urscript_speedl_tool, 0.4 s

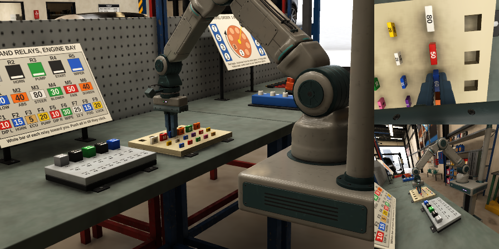R -63 358 1492, 1 100 0, -79 1 61, 9. Base. Camera 1247, -1 22 98, 100 4 0

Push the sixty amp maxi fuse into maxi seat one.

speedl(in_tool([0.003, -0.001, -0.064, 0.00, 0.00, 0.00]), a=5)
rq_move(244)
set_base([0.000, 0.000, 0.000])
